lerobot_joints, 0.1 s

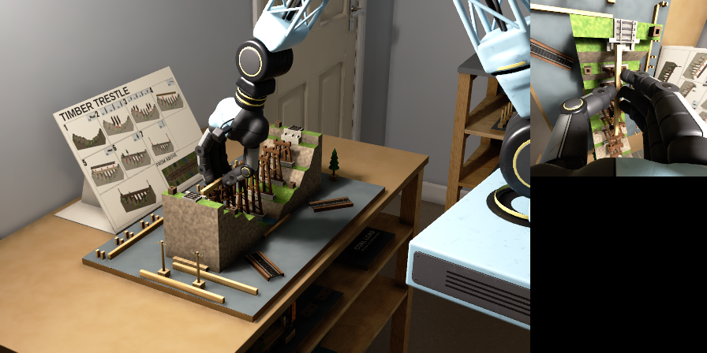R joints -17 22 -9 125 12 12 -8, 668 96 186, 36 4 -93, 93 10 36, 3, tips 0 -15 176, 30 11 179, 0 11 179, -30 12 178. Torso joints 582. Base. Camera -278 1166 834, 56 -72 -42, -79 -61 -1
{"j1.pos": -17.2, "j2.pos": 22.4, "j3.pos": -9.0, "j4.pos": 124.9, "j5.pos": 12.0, "j6.pos": 12.0, "j7.pos": -8.2, "grip.pos": 2, "thumb_x.pos": 0.0, "thumb_y.pos": -15.0, "thumb_z.pos": 176.4, "index_x.pos": 30.3, "index_y.pos": 10.8, "index_z.pos": 178.6, "middle_x.pos": 0.0, "middle_y.pos": 11.0, "middle_z.pos": 178.6, "ring_x.pos": -30.3, "ring_y.pos": 12.0, "ring_z.pos": 178.0, "t1.pos": 581.8, "forward.pos": 0.0, "left.pos": 0.0, "turn_left.pos": 0.0}

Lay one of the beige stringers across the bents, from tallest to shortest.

{"j1.pos": -17.0, "j2.pos": 22.8, "j3.pos": -8.7, "j4.pos": 124.9, "j5.pos": 12.1, "j6.pos": 11.5, "j7.pos": -8.2, "grip.pos": 0, "thumb_x.pos": 0.0, "thumb_y.pos": -5.3, "thumb_z.pos": 172.5, "index_x.pos": 30.3, "index_y.pos": 6.5, "index_z.pos": 176.7, "middle_x.pos": 0.0, "middle_y.pos": 3.8, "middle_z.pos": 175.8, "ring_x.pos": -30.3, "ring_y.pos": 8.7, "ring_z.pos": 176.9, "t1.pos": 581.8, "forward.pos": 0.0, "left.pos": 0.0, "turn_left.pos": 0.0}
